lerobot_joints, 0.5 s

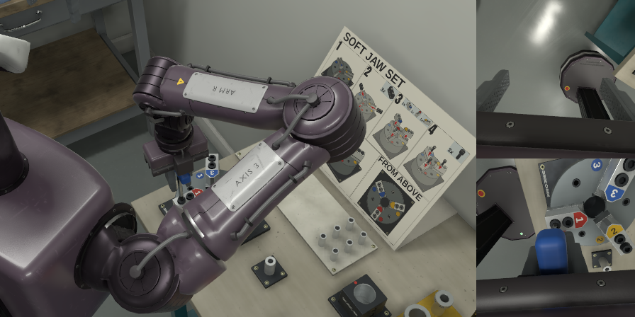R joints 120 25 -108 126 -71 19 132, 350 -58 1049, 0 0 -100, 84 -54 0, 19. L joints -25 145 26 89 -78 48 120, 495 347 1214, 0 0 -100, 0 -100 0, 110. Torso joints 777. Base. Camera -191 -500 1973, 55 31 -78, 51 -86 1
{"right_j1.pos": 119.7, "right_j2.pos": 25.5, "right_j3.pos": -107.5, "right_j4.pos": 125.7, "right_j5.pos": -70.9, "right_j6.pos": 18.9, "right_j7.pos": 132.2, "right_grip.pos": 18, "left_j1.pos": -24.8, "left_j2.pos": 145.3, "left_j3.pos": 26.4, "left_j4.pos": 89.4, "left_j5.pos": -77.8, "left_j6.pos": 48.4, "left_j7.pos": 120.4, "left_grip.pos": 100, "t1.pos": 777.4, "forward.pos": 0.0, "left.pos": 0.0, "turn_left.pos": 0.0}

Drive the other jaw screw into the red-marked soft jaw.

{"right_j1.pos": 125.1, "right_j2.pos": 23.7, "right_j3.pos": -113.1, "right_j4.pos": 126.3, "right_j5.pos": -64.7, "right_j6.pos": 21.0, "right_j7.pos": 68.4, "right_grip.pos": 0, "left_j1.pos": -24.9, "left_j2.pos": 145.1, "left_j3.pos": 26.4, "left_j4.pos": 89.6, "left_j5.pos": -77.7, "left_j6.pos": 48.2, "left_j7.pos": 120.6, "left_grip.pos": 100, "t1.pos": 778.7, "forward.pos": 0.0, "left.pos": 0.0, "turn_left.pos": 0.0}
